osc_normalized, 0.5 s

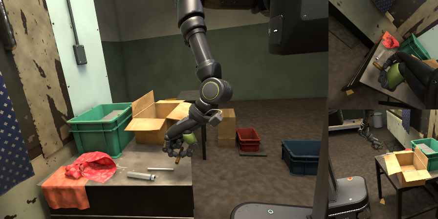R 358 31 569, 0 0 -100, 100 -3 0, 1, tips 19 38 97, 22 60 96, 6 50 63, -12 47 57, -25 45 52. Camera 248 524 861, 26 -92 -28, -96 -24 -10

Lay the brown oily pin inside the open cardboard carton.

[0.111, -0.202, 0.312, -0.013, 0.043, 0.089, 1.00, 0.000, 0.000, 0.000, 0.000, 0.000, 0.000, 0.000, 0.000, 0.000, 0.000, 0.000, 0.000, 0.000, 0.000, 0.000]
